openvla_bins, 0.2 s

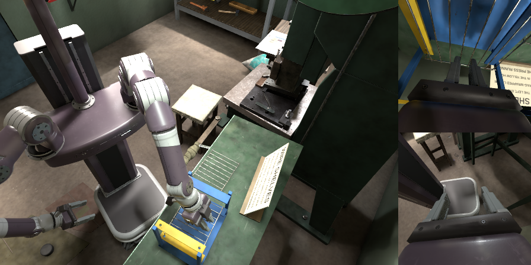R -515 358 1146, 62 -6 78, 64 60 -47, 75. L 28 317 865, 38 72 59, 47 -70 55, 24. Base. Camera 1786, 1 -62 -79

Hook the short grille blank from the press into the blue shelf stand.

128 128 128 128 128 128 204 128 128 128 128 128 128 0 128 128 128
